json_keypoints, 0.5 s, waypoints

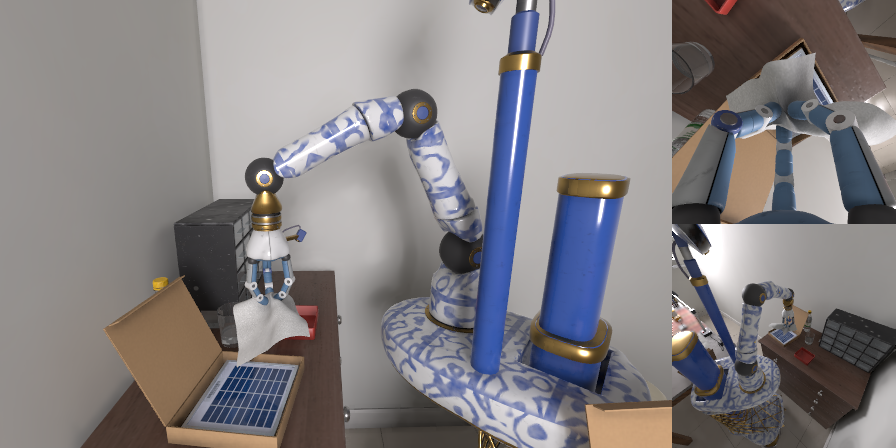R 313 375 195, 0 0 -100, -87 49 0, 11, tips 0 -12 147, 12 7 146, -13 7 147. Camera -245 762 512, 67 -71 -23, -73 -69 0
{"arm": {"points": [313.5, 374.8, 314.9, 326.7, 367.4, 194.9, 300.0, 382.3, 194.9], "thumb": [0.0, -11.9, 146.8], "index": [11.8, 6.6, 146.5], "middle": [-12.5, 7.4, 146.8]}}

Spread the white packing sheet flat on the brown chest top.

{"arm": {"points": [329.2, 253.0, 328.0, 338.3, 241.1, 208.1, 319.5, 263.3, 208.0], "thumb": [0.0, -11.3, 145.8], "index": [11.4, 6.2, 146.3], "middle": [-12.0, 7.1, 146.6]}}
